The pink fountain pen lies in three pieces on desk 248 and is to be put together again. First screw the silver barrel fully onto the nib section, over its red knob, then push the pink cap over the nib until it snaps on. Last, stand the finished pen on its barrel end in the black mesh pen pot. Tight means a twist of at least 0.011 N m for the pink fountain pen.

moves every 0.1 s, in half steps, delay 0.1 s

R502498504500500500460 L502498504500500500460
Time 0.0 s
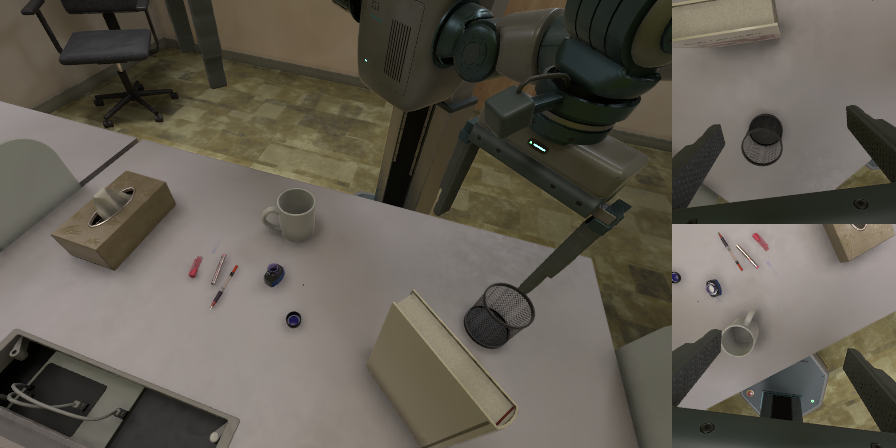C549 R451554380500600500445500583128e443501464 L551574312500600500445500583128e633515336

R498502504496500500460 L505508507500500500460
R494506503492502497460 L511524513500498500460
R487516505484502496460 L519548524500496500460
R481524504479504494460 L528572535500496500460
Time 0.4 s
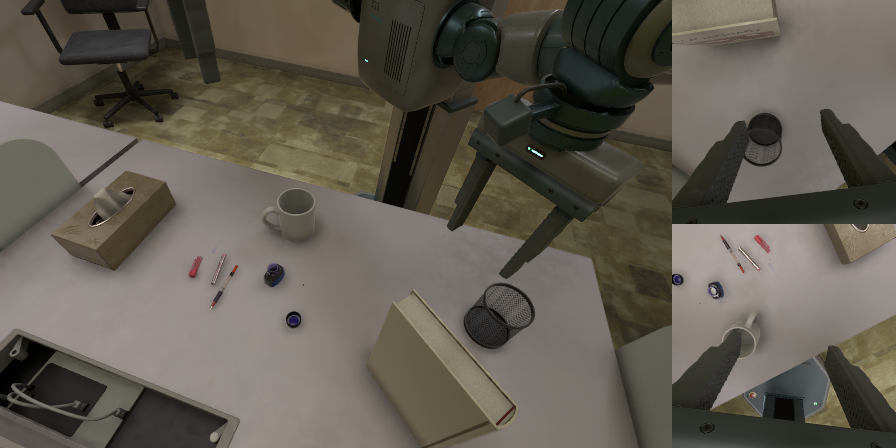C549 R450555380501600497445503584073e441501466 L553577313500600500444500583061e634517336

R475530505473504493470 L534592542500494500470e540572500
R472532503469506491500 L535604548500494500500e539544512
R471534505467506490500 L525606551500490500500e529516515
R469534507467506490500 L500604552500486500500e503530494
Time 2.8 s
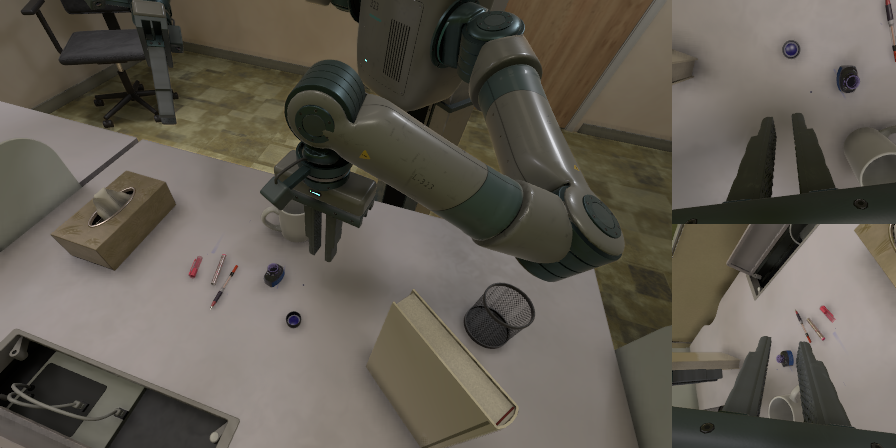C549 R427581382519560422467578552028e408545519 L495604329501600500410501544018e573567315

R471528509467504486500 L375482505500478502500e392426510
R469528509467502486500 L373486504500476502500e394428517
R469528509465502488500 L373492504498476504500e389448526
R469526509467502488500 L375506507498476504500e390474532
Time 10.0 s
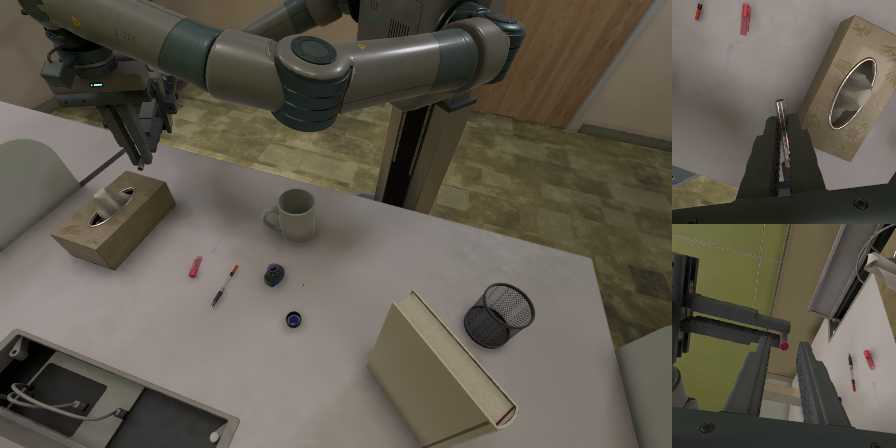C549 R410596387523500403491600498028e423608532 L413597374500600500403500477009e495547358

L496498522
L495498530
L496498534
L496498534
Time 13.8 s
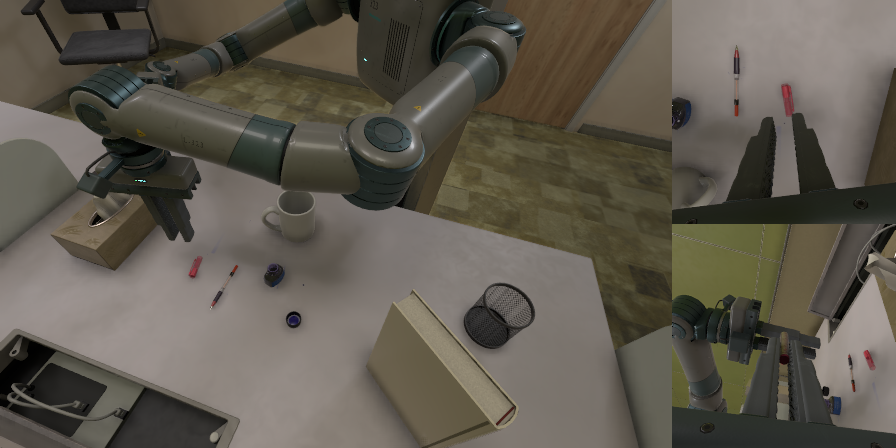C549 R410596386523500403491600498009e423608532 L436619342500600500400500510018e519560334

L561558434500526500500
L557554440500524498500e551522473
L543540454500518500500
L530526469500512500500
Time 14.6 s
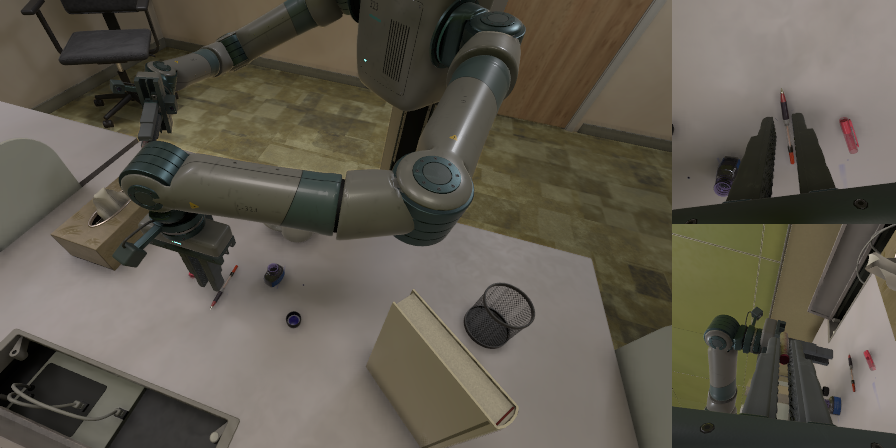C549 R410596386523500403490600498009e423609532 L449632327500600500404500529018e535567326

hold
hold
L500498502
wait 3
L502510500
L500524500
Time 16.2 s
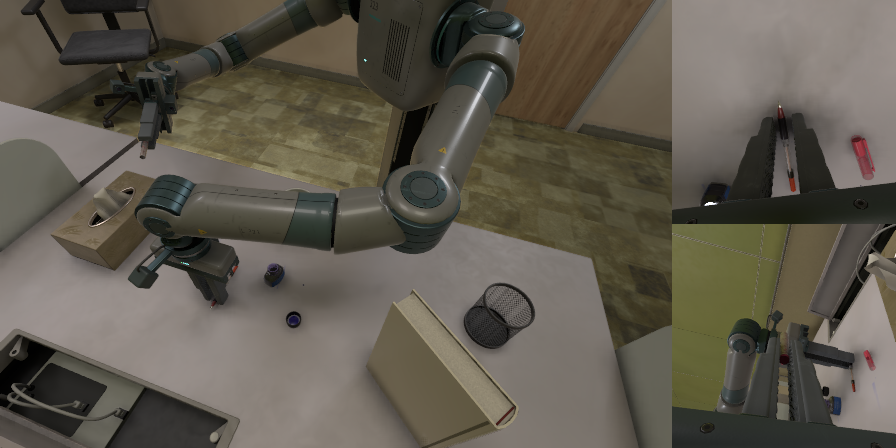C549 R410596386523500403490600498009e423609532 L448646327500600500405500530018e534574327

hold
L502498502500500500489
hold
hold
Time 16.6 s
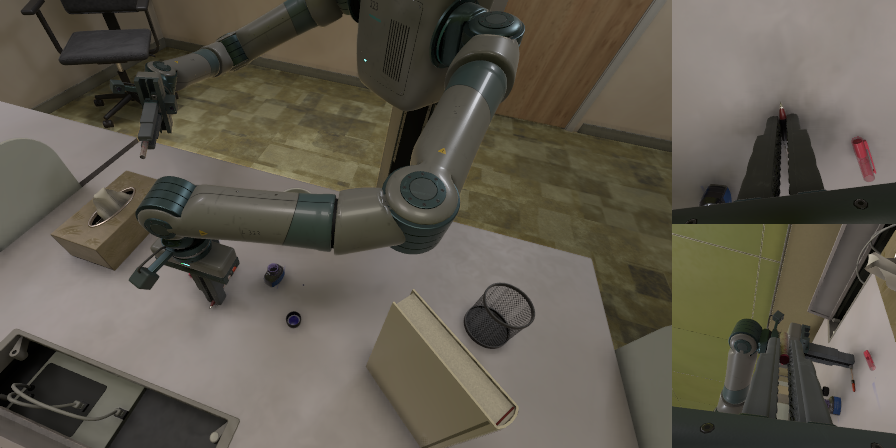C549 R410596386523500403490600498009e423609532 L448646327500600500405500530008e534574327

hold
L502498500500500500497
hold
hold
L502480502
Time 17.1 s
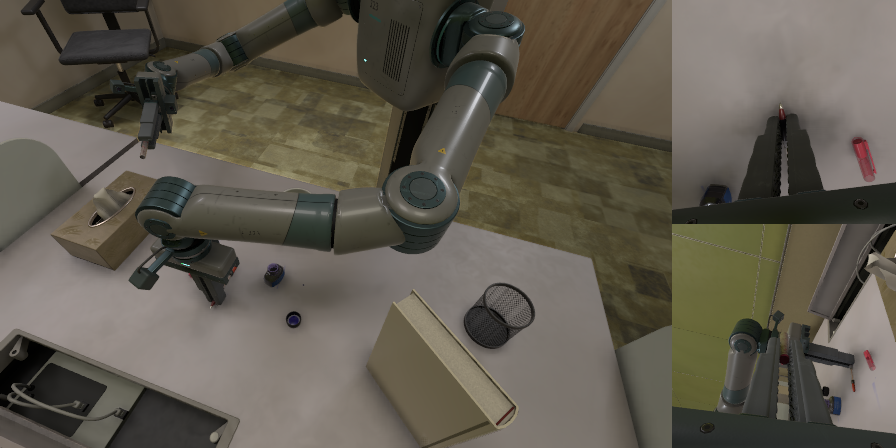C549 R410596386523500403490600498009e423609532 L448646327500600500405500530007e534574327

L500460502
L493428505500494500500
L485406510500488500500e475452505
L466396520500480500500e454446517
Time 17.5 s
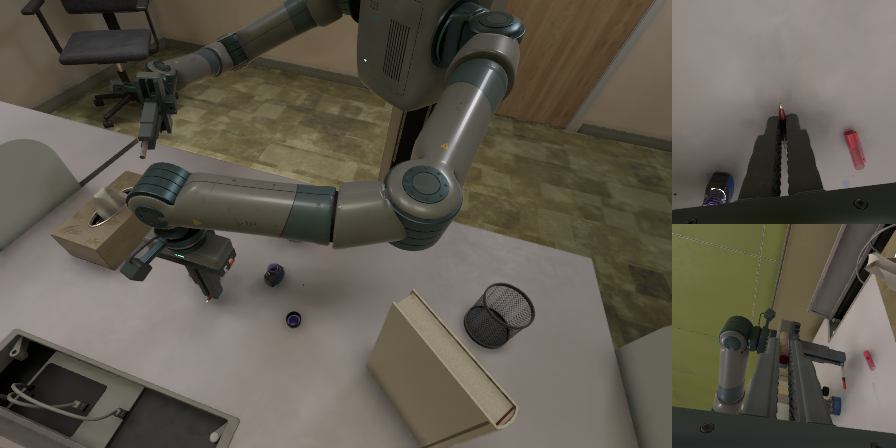C549 R410596386523500403490600498009e423609532 L447636328500600500404500527007e532569327

L448398531500470500500e438446530
L438404537500464500500e427450540
L433406539500462500500
L432408537500462500500
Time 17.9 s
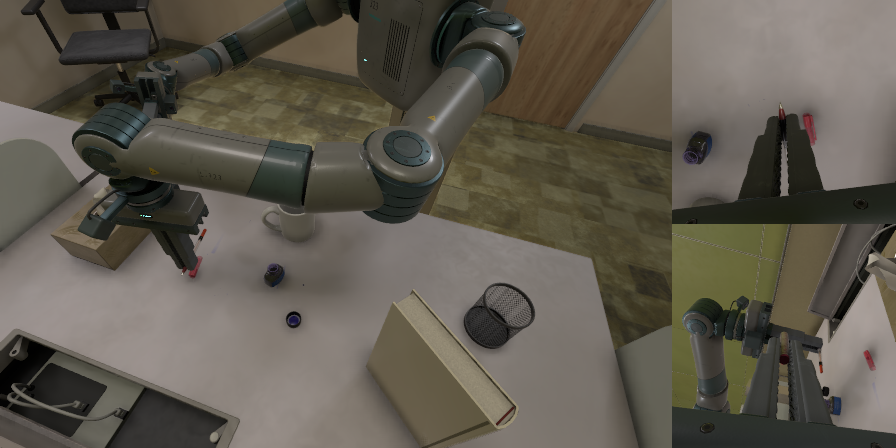C549 R410596386523500403491600498009e423608532 L436618333500600501400500507007e521559333

L434408537502462500500
L435412539502462500500
L441420544500466500500
L452440551500474500500
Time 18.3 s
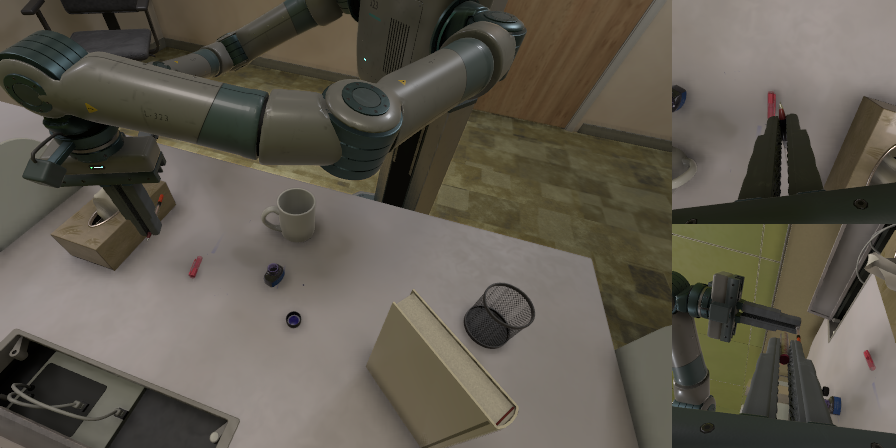C549 R410596386523500403491600498009e423608532 L425604339500600502401501486007e511552341

L466460557500484502500
L478482556
L486492551e480494522
L494496540
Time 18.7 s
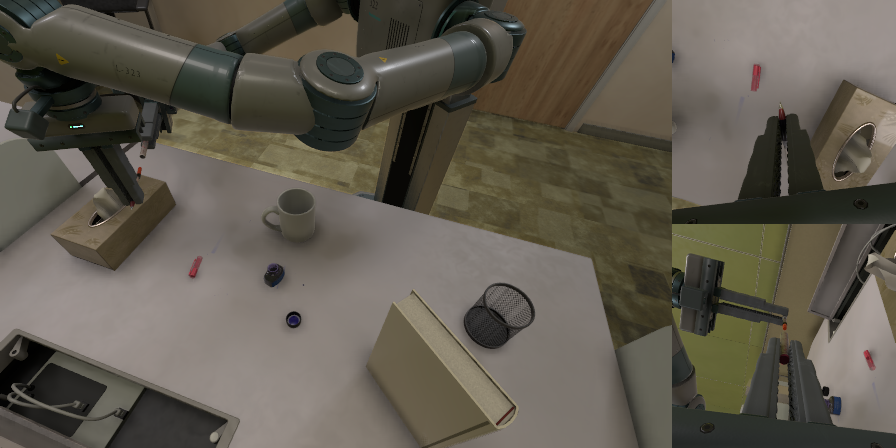C549 R410596387523500403491600498009e423608532 L418597350500600502403500476007e502547349

L497498528
L500498514500500500500
hold
hold
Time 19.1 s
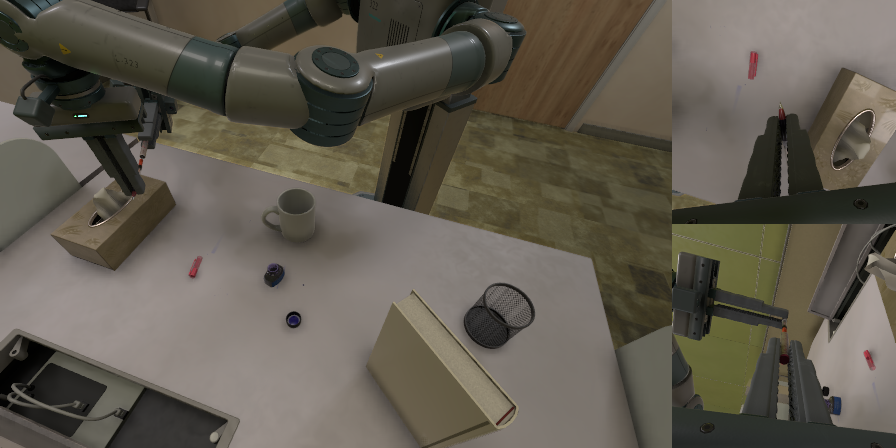C549 R410596387523500403491600498009e423608532 L418597354500600502403500476007e502547350

hold
hold
hold
L506500499
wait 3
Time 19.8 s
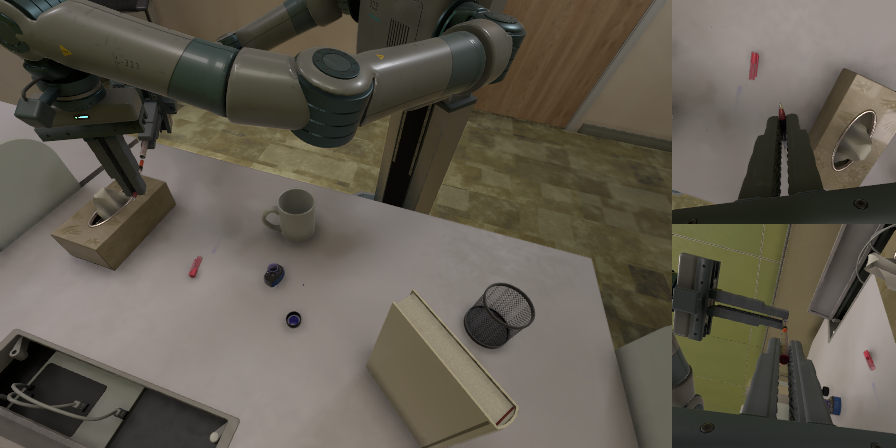C549 R410596387523500403491600498009e423608532 L418598353500600502403500476007e502547350

hold
L501496506
L501496510
L498496518
L498498522
L497498524
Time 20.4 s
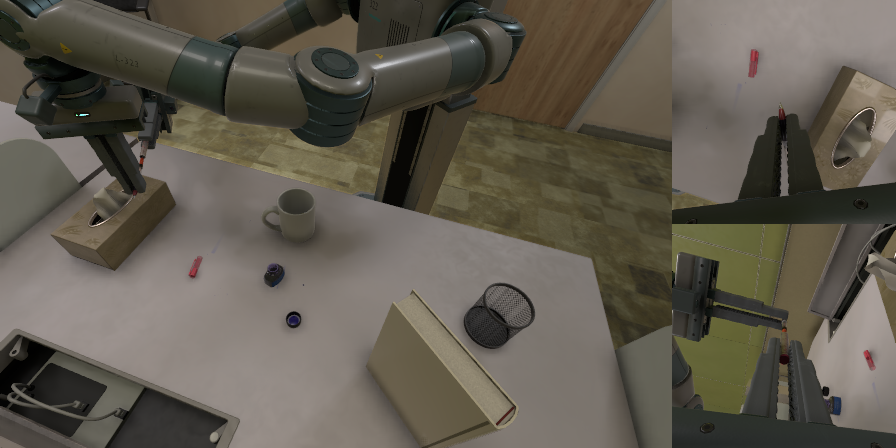C549 R410596387523500403491600498009e423608532 L417597355500600502403500476007e501547351

L497498524
L497498524
L498498522
L500498518
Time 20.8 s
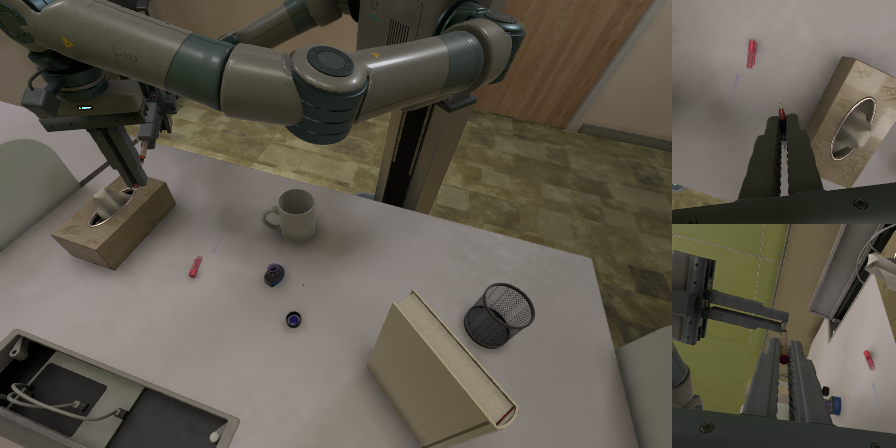C549 R410596387523500403491600498009e423608532 L416597360500600502403500476007e500547352

L501498512
hold
hold
hold
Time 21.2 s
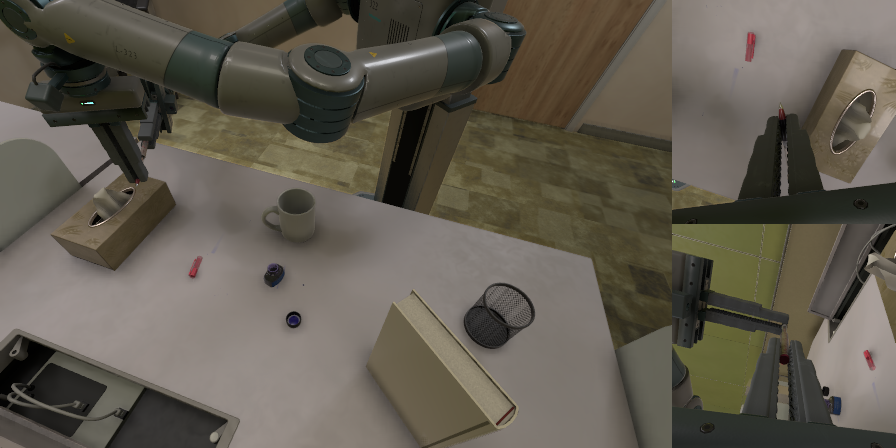C549 R410596387523500403491600498009e423608532 L416597362500600502403500476007e499547353

L501498506
L501498512
L500498520
L497498526
L497498530
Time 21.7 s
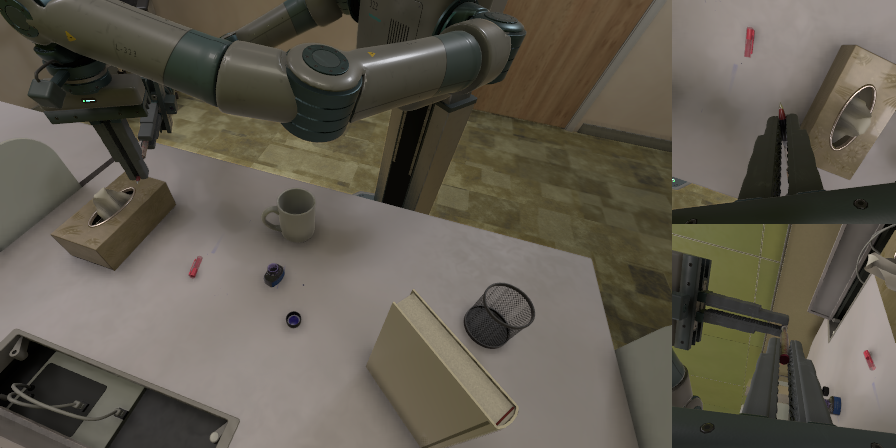C549 R410596387523500403491600498009e423608532 L415597364500600502403500476007e499547354

L497498532
L497498532
L497498530
L498498522
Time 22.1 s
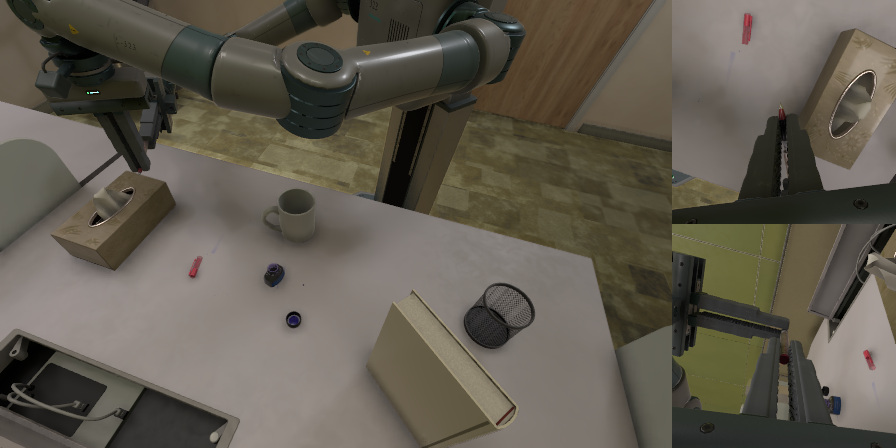C549 R410596387523500403491600498009e423608532 L414597370500600502403500476007e497548356

R502498500501500492500 L498498514
R502496498509500457500
R504496496519500416500e484470502
R504496496526500388500 L504498504
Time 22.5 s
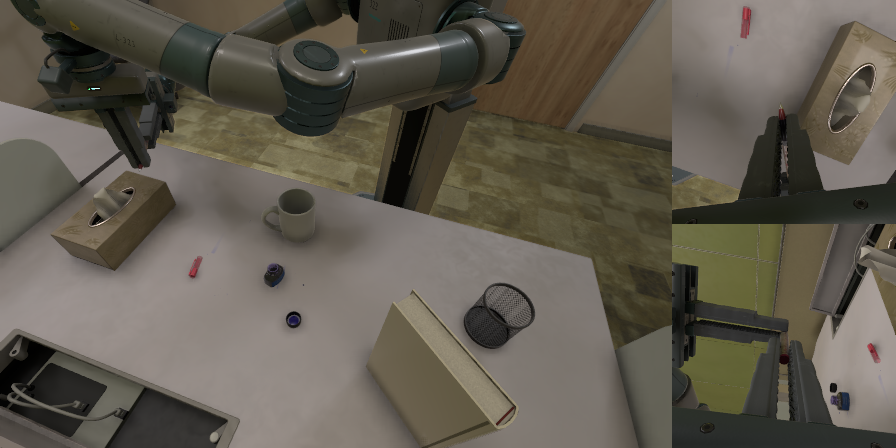C549 R410596387523500403506600501009e422608532 L413597372500600501403500476007e496548357

R506498497529500378500
R504498496530500376500
R504498496530500376500
R504498496530498374500
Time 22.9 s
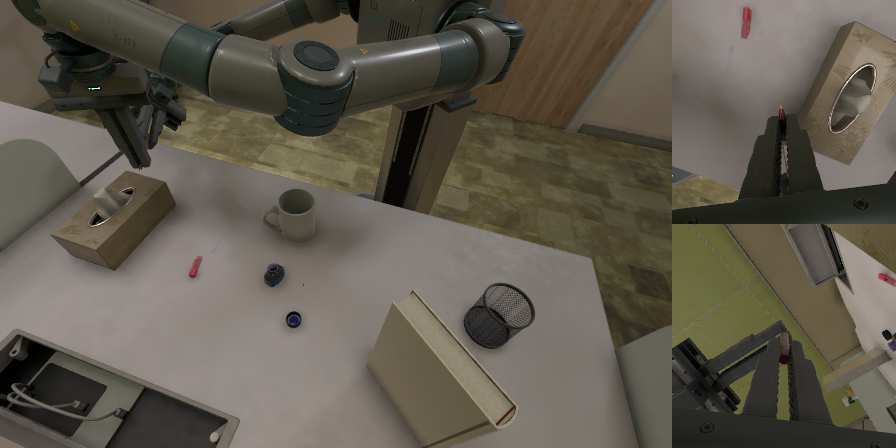C549 R410596387523500403572568517009e419600534 L413597372500600501403500476007e496548357

R504498496530498374500e480452496
R504498496532500375500
R506496497531500377500
R506498497531500377500
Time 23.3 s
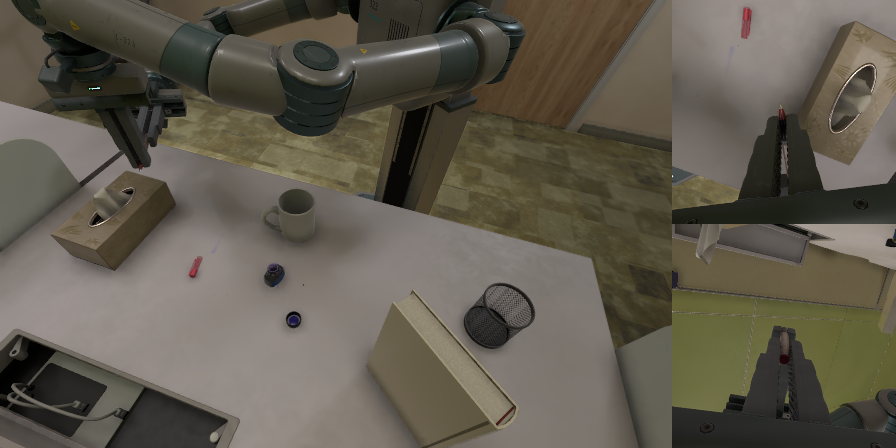C549 R410596387523500403597494523009e415592535 L413597372500600501403500476007e496548357

R506498497530500376500
R507498495530500374500
R507498495530500374500
R506498497530498374500
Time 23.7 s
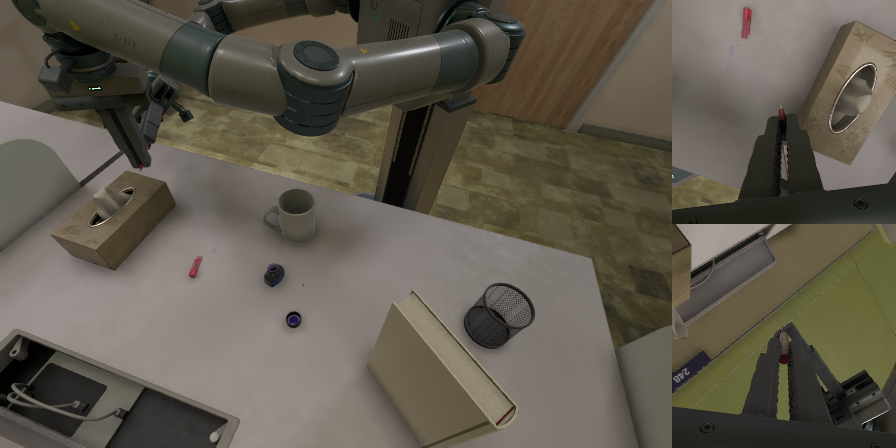C549 R410596387523500403556418513009e413583535 L414597372500600501403500476007e496548357

R506498497530498376500
R506496497530498376500e488454485
R506496497531500377500
R507496495532500375500
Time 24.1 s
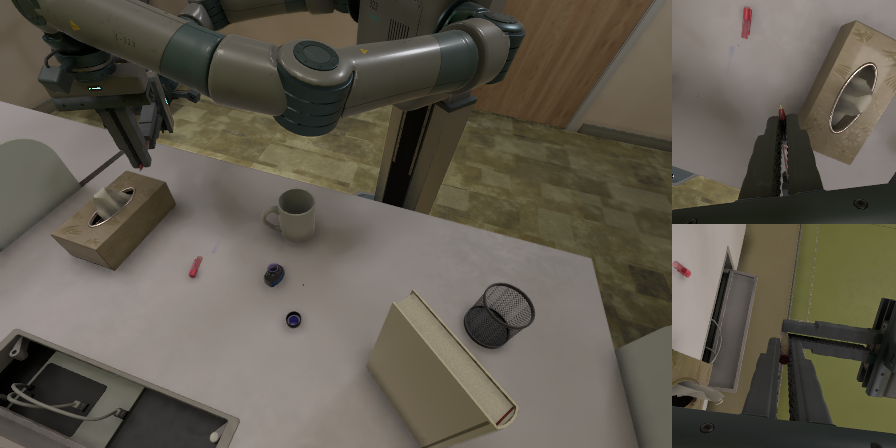C549 R410596387523500403482402496009e411576534 L414597372500600501403501476007e496548357

R507496495530498374500
R506496497530498374500
R506496497530498376500
R507496495530500376500e493452475
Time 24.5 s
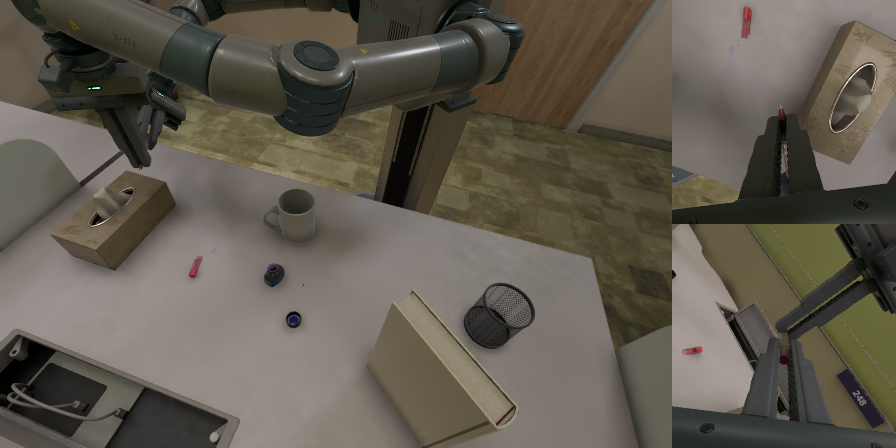C549 R410596387524500403419445480009e409569532 L413597372500600501403500476007e496548357

R507496495530500376500
R507496495530498374500
R507496495530498374500
R506496497530498374500
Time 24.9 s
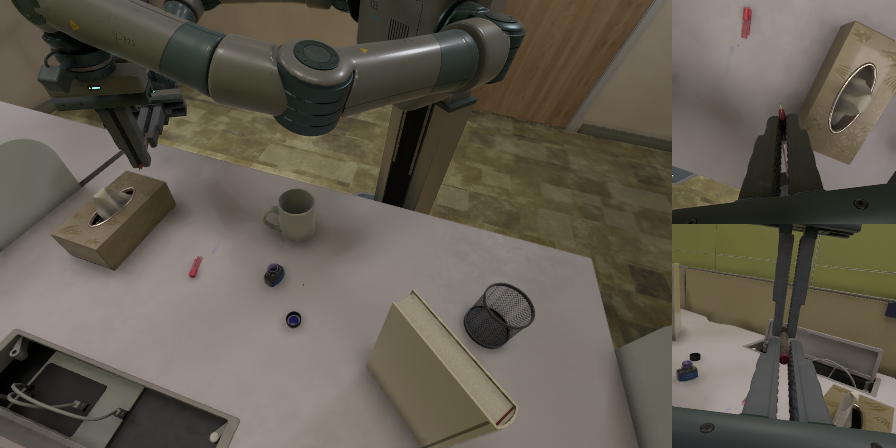C549 R410597387523499403403512477009e408563529 L414597372500600501403500476007e496547357

R504494496530500376500e495454467
R504494496530500376500
R505494494530498376500
R505496494530498376500
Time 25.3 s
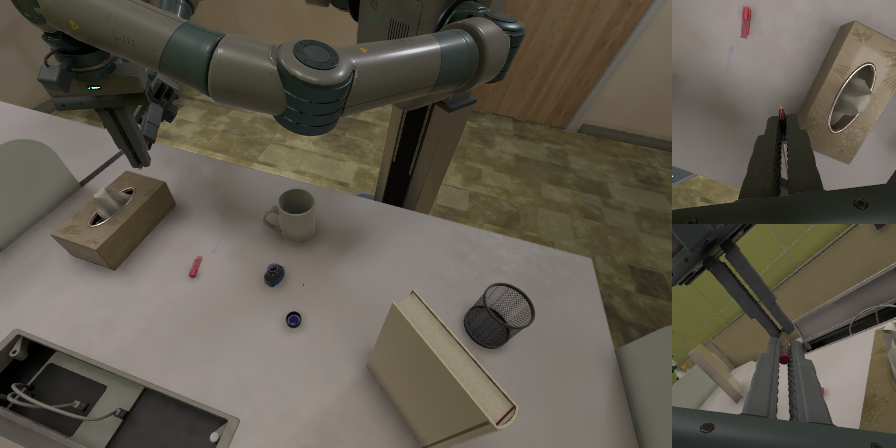C549 R410596387523500403441579486009e408555526 L413597372500600501403500476007e496547357

R505496494530500374500e502462466
R504496496530500374500 Le493498507
R504496496529500382500
R505496494519500420500
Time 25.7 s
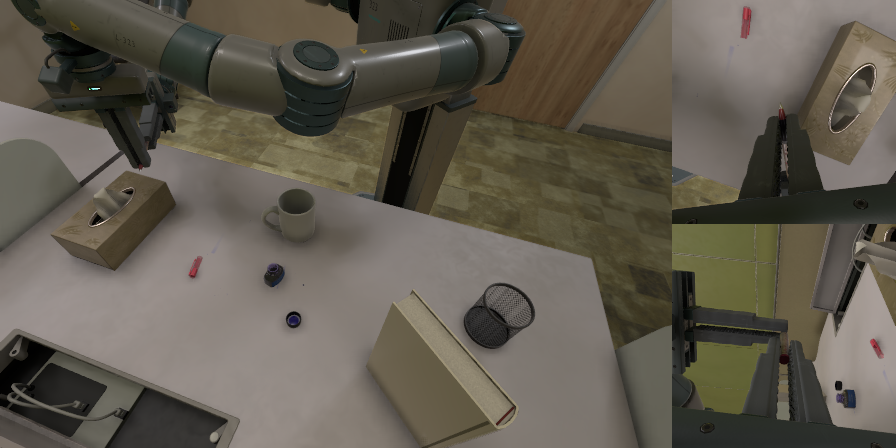C549 R410596387523500403514599503009e408548522 L413597372500600501403500476007e496548357

R504498496510500459500
R504498496
hold
hold
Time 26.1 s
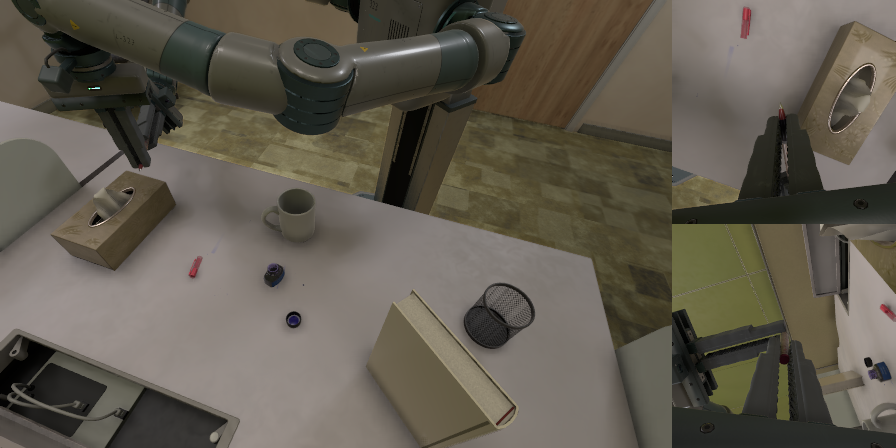C549 R410596387523500403540591510009e408545520 L413597372500600501403500476007e496547357

R504496496500500502511
hold
R504498496
hold
hold
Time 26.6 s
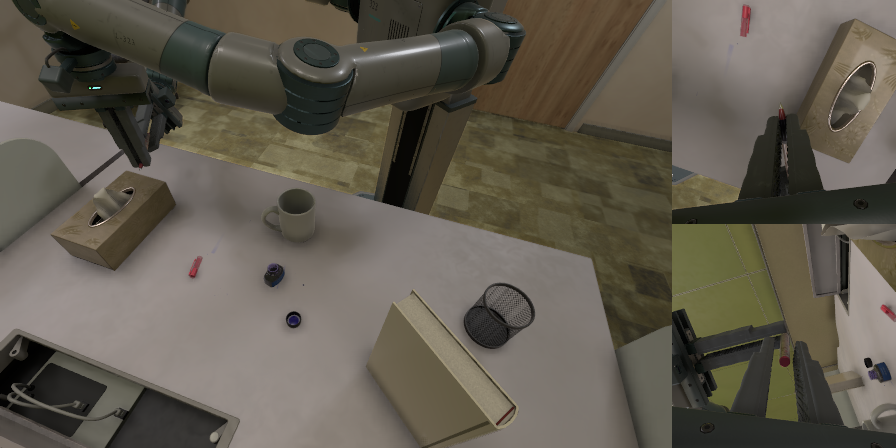C549 R410596386523500403539591510020e408545519 L413597372500600502403500476007e496547357

hold
R504498500497500506500
R504498500489498543500e496546518
R504498500479500584500e496566534
R500498502472500612500
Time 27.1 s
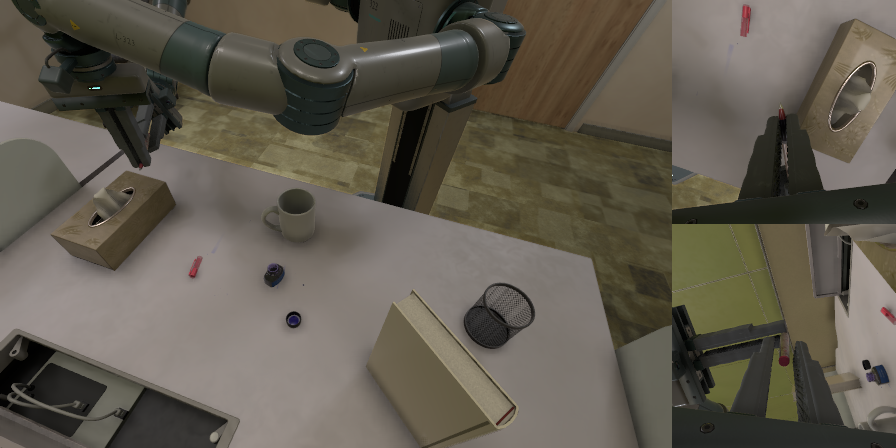C549 R411596386524500403525597506020e408551523 L413597372500600502403500476007e496547357

R500498502471500622500
R502496500470500624500
R504498500470500624500
R504498502470500624500
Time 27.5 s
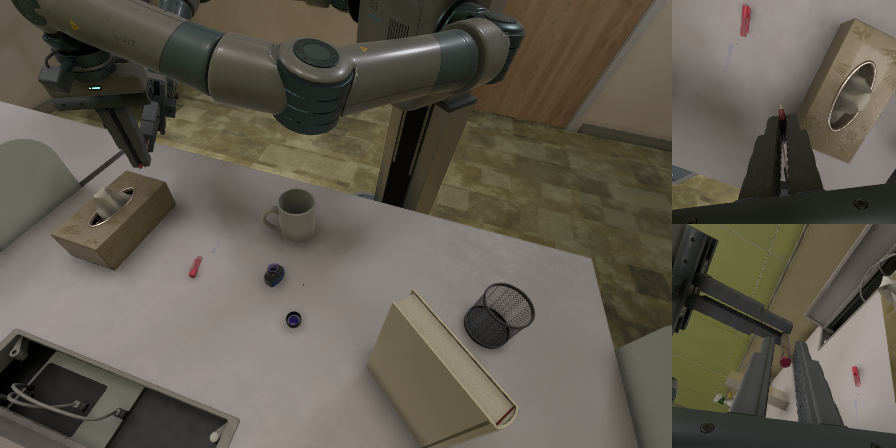C549 R410596386524500403461591490020e408558527 L413597372500600502403500476007e496547357

R502498502471500622500
R502498500469500621500
R502498500469500623500
R502498500469500623500e506544505
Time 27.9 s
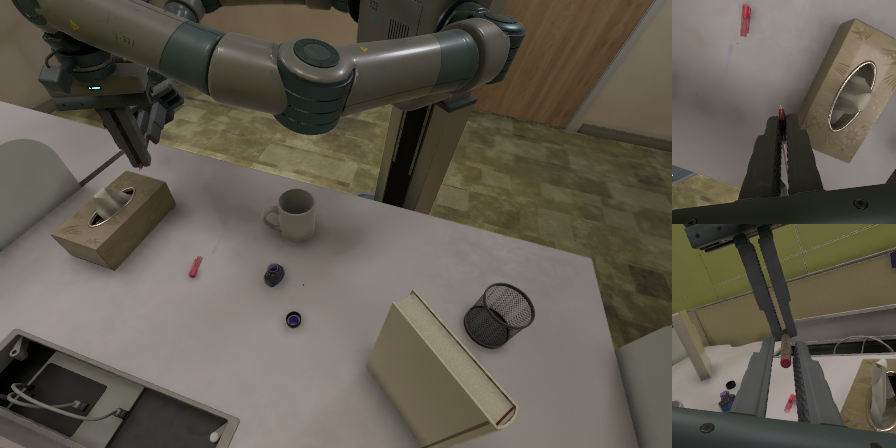C549 R410596386524500403406525476020e409568531 L413597372500600502403500476007e496547357

R502498500470502624500
R504498500471502622500
R504498500471500622500
R504498500470500624500
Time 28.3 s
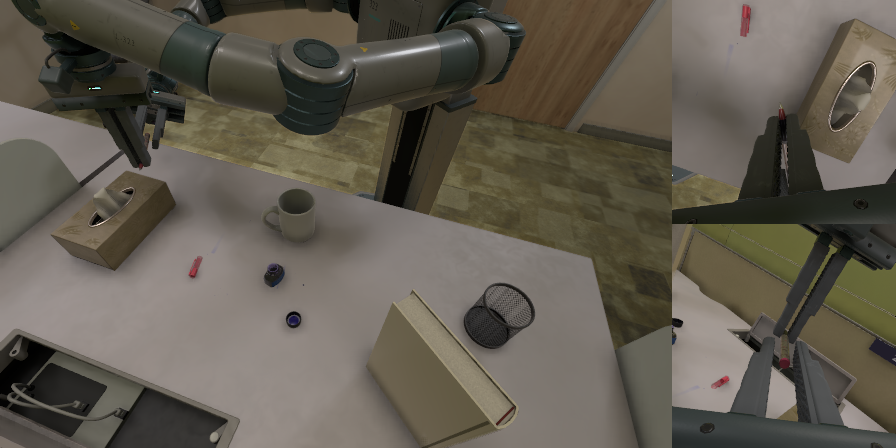C549 R410596386524500403417448480020e410575533 L413597372500600502403500476007e496547357

R502498500469500623500
R502498500469500623500
R502498500471500622500e510538501
R502498500471500622500
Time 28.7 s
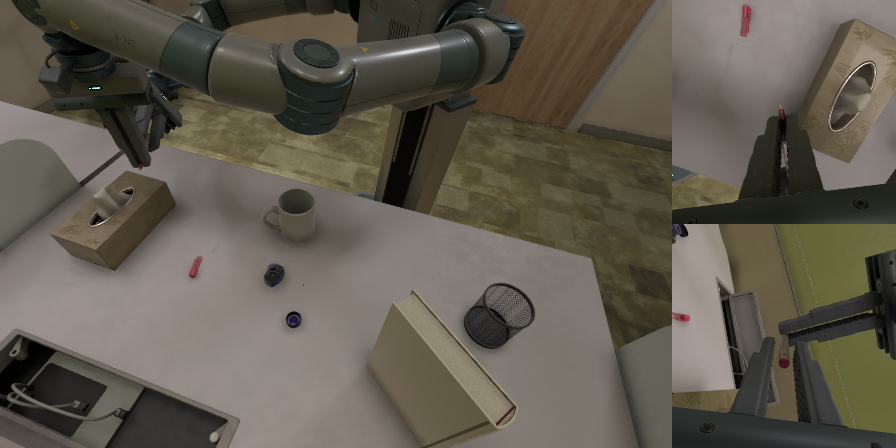C549 R410596386524500403469405492020e412581534 L413597372500600502403500476007e496547357

R504498500471500622500
R504498500469500623500
R504498500469500623500e513540495
R504498500470500624500
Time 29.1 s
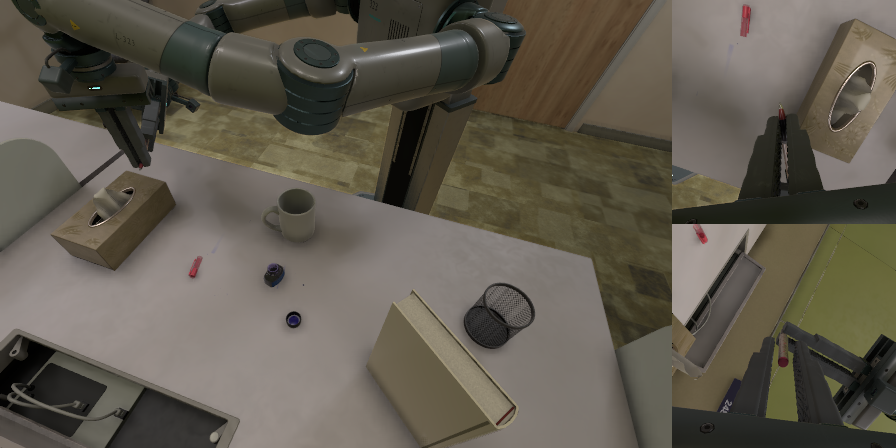C549 R410596387524500403545411510020e414588535 L413597372500600502403500476007e496547357

R502496500471500622500
R504498500471500622500
R502498500471500622500
R502498500470500624500
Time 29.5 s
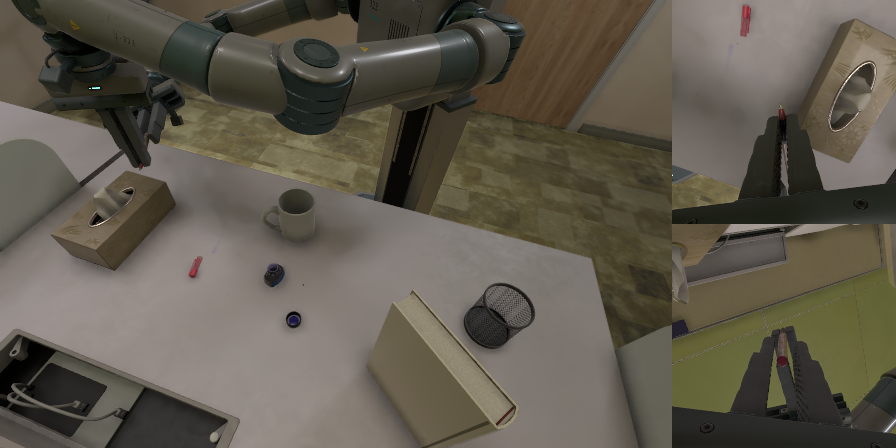C549 R410596387523500403595480523020e417597535 L413597372500600502403500476007e496547357

R502498500470500624500
R504498500470500624500
R504498500471500622500e522548482
R504498500469500621500
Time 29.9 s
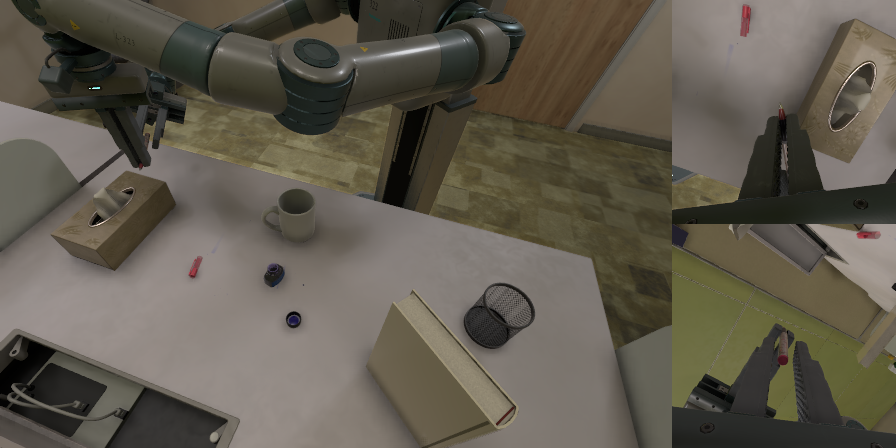C549 R410596387523500403580557519020e421605533 L413597372500600502403500476007e496547357

R502498500469500623500
R502498500470500624500e524544479
R502496500473500616500
R504496500481500580500
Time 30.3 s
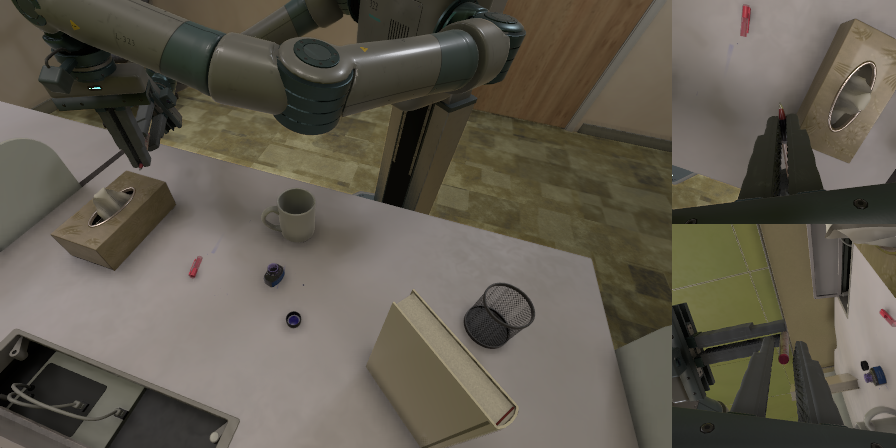C549 R410596387523500403526596506020e425612531 L413597372500600502403500476007e496547357

hold
hold
hold
R502498498500500500500
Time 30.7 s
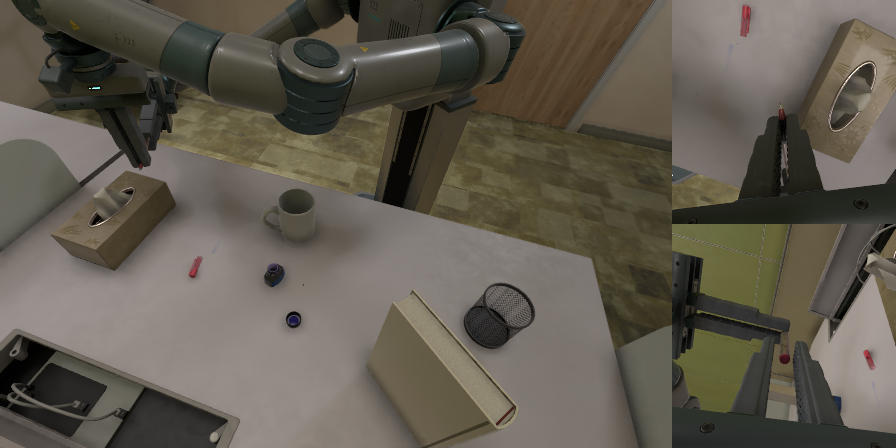C549 R410596387523500403491600497020e426615530 L413597372500600502403500476007e496547357

hold
hold
R502496500500500500480
hold
hold
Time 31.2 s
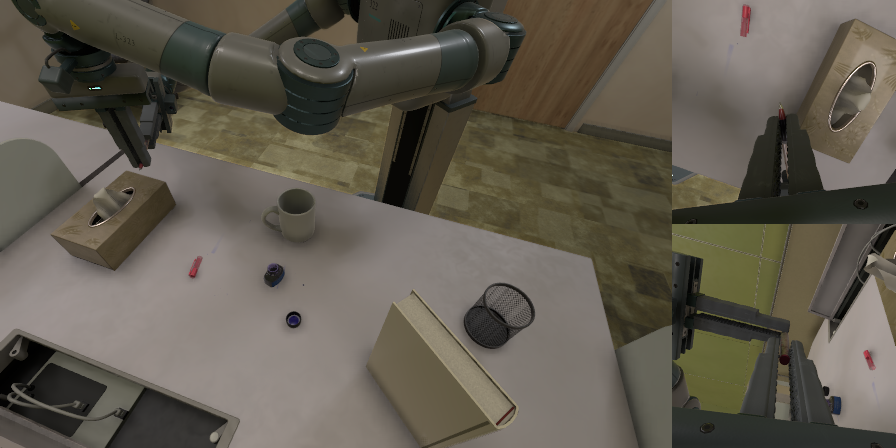C549 R410596387523500403491600498009e426615529 L413597372500600502403500476007e496547357

hold
hold
hold
R502498500511500457500
R502498500519500414500e483472508
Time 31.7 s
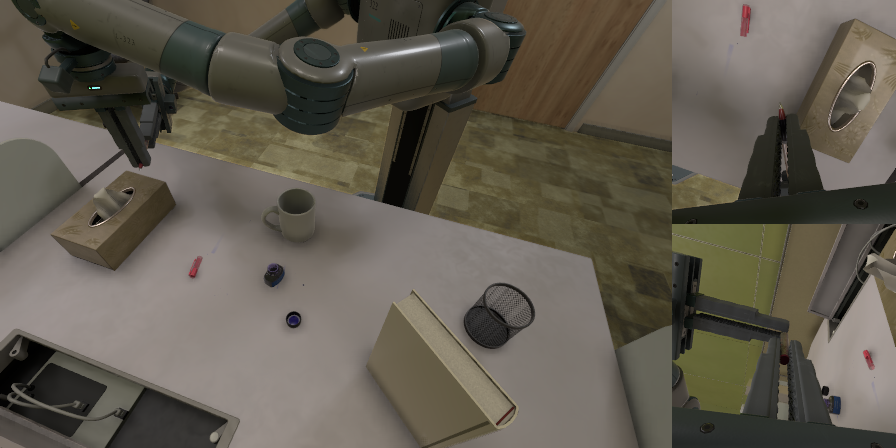C549 R410596387523500403492600498009e426615529 L413597372500600502403500476007e496547357

R502498500526500386500
R502496500529500380500
R502496500531500379500
R504496500530500376500
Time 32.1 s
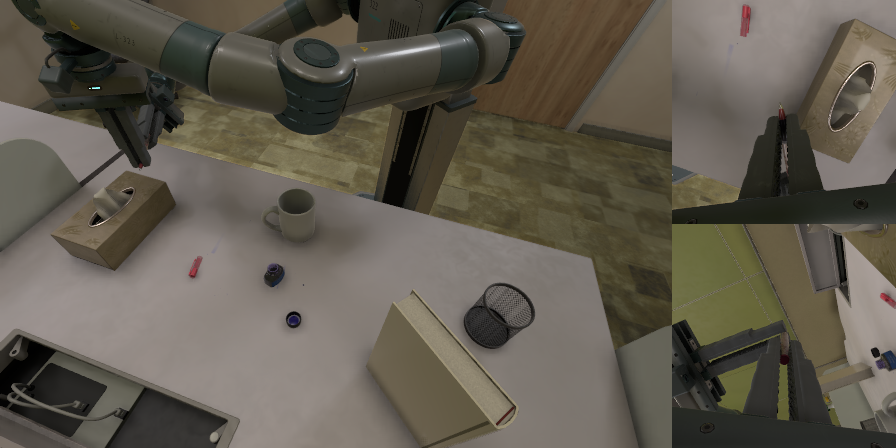C549 R410596387524500403557581514009e423609532 L413597372500600502403500476007e496547357

R504498500530500376500
R504498500530500376500
R502498500529500378500e480456502
R504498500529500378500
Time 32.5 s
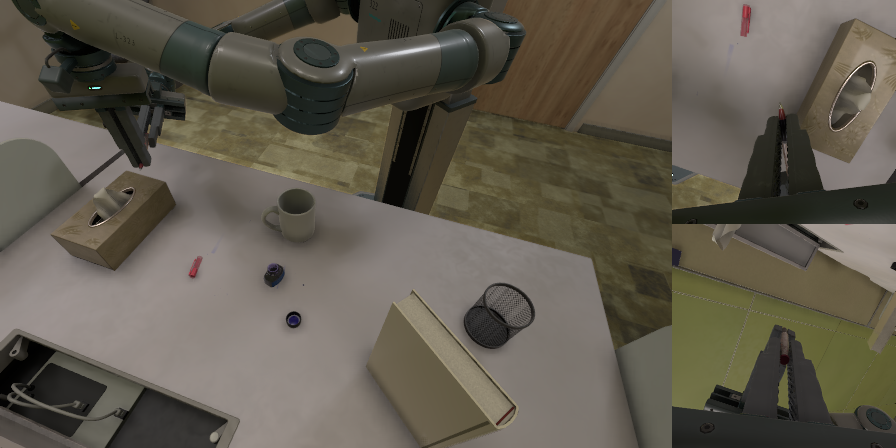C549 R410596387523500403597504523009e418599534 L413597372500600502403500476007e496547357

R504498500530500376500 L502498500500500500500
R504498500530500376500
R504496500529498378500
R504496500529498378500
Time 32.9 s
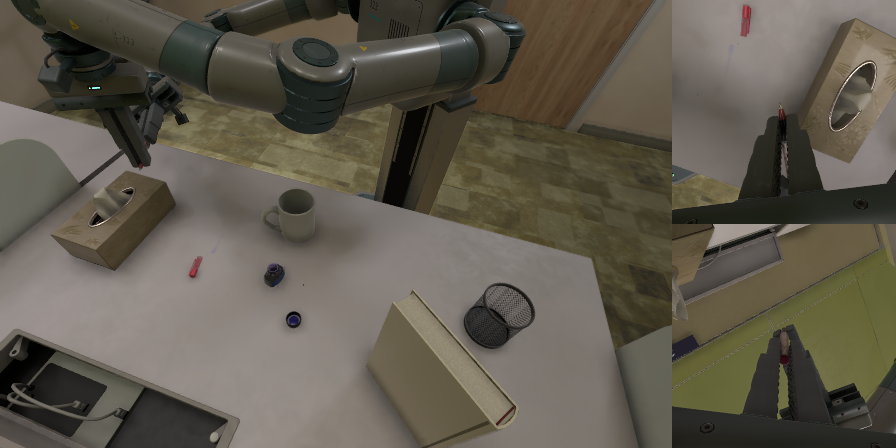C549 R410596387523500403576438518009e416593535 L413597372500600502403501476007e496547357

R504496500529498378500 L504498498
R504496498530500376500
R504498498529500378500
R504496500531498379500e485452488
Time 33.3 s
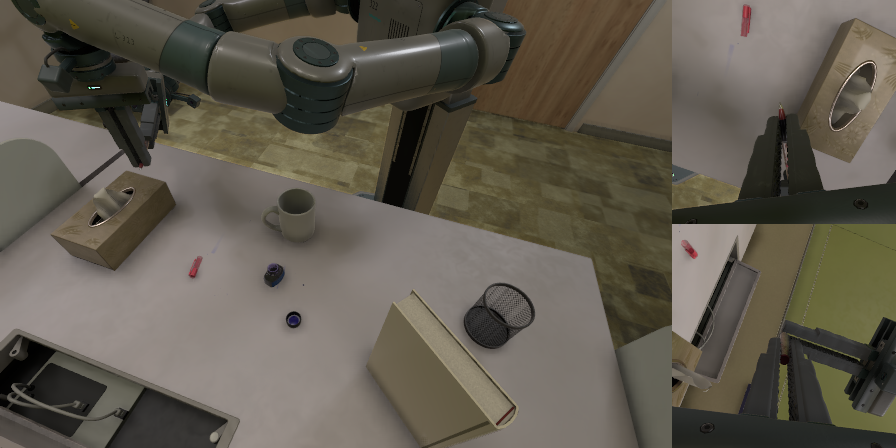C549 R410596387524500403510401502009e413587535 L413597372500600502403501476007e496547357

R504496500529498378500
R504496500529500378500
R504496500529500378500
R504496500530498376500
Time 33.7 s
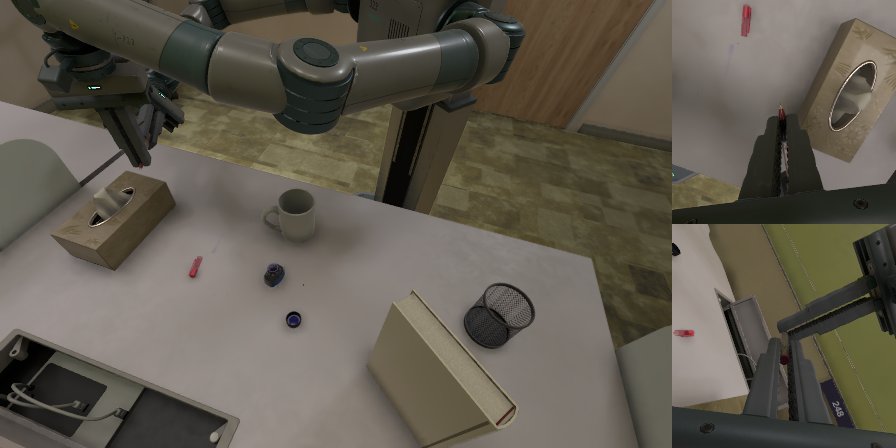C549 R410596387524500403438423485009e411579534 L413597372500600502403501476007e496547357

R504496500530498376500e490450485
R504496500529500378500
R504496500529500378500
R504496500529498378500
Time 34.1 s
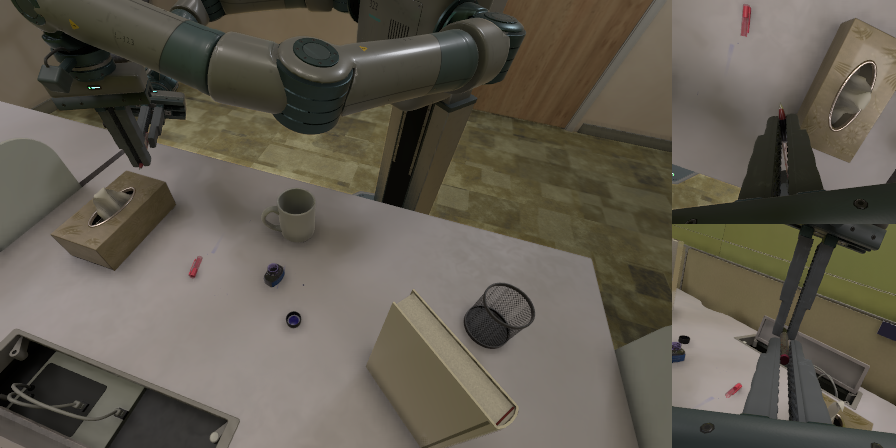C549 R410596387523500403403492477009e410571533 L413597372500600502403501476007e496547357

R504496500530498376500
R502496498529498378500
R504496500529500378500
R502496500529500378500e497456474 Le495500506
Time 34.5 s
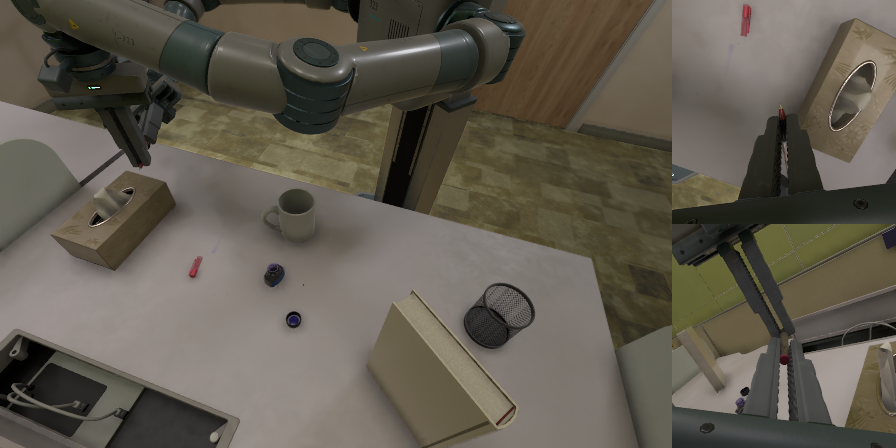C549 R410596387524500403434573484009e408562529 L413597372500600502403501476007e496547357

R504496500530500376500
R502498500530500376500
R502498500530500376500
R502500500529500382500e499464468
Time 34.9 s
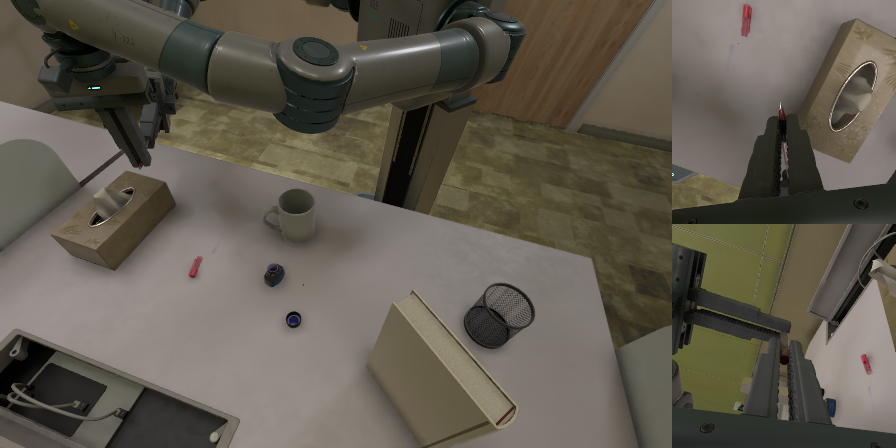C549 R410596387524500403495600499009e408556526 L413597372500600502403501476007e496547357

R502498500519500420500
R504500500510500461500
hold
R502500500
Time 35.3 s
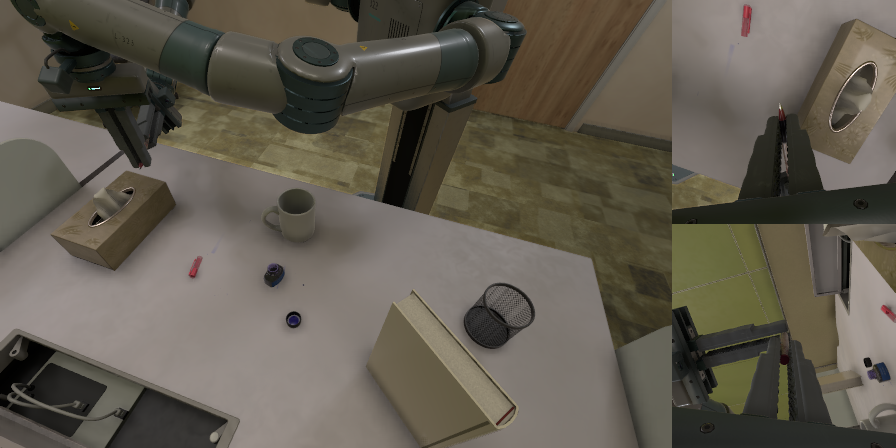C549 R410596387524500403539592509009e408551523 L413597372500600502403501476007e496547357

hold
L502496500500500502518
hold
R504496500
